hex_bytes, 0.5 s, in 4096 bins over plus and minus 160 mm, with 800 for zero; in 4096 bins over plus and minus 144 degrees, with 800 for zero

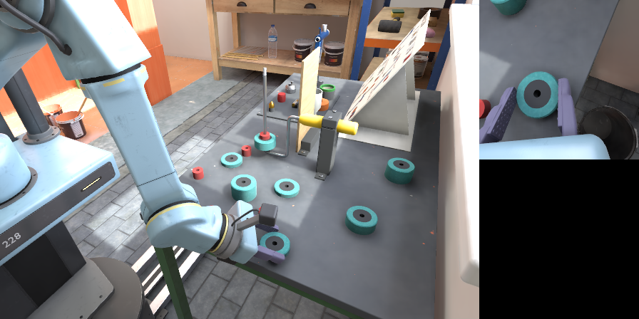R 40 435 324, 81 59 5, 6 1 -100, 54. Camera 452, -3 58 81, 100 5 0

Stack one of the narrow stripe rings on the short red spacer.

ABE6B75F581C8007EB62C
